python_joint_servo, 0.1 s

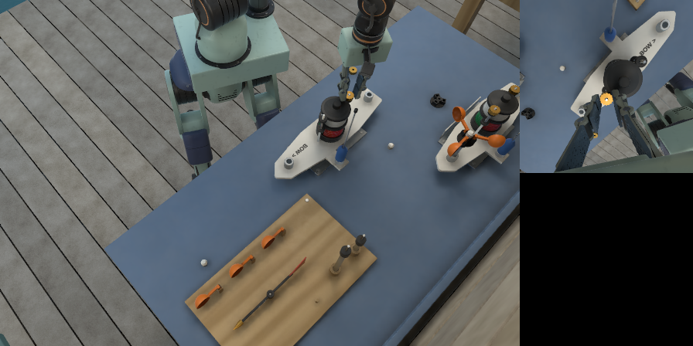R joints -19 6 27 124 -4 50 55, 288 251 179, 0 0 -100, -12 -99 0, 23. Torso joints 378. Base. Camera 852 -168 1004, -45 15 -88, 31 95 0
arm.servo_j([-0.326, 0.110, 0.472, 2.171, -0.068, 0.874, 0.964])
arm.gripper.move(0.023)
torso.move(0.378)
base.move(0.000, 0.000, 0.000)

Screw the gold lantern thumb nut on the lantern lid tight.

arm.servo_j([-0.357, 0.104, 0.435, 2.172, -0.047, 0.870, 1.380])
arm.gripper.move(0.013)
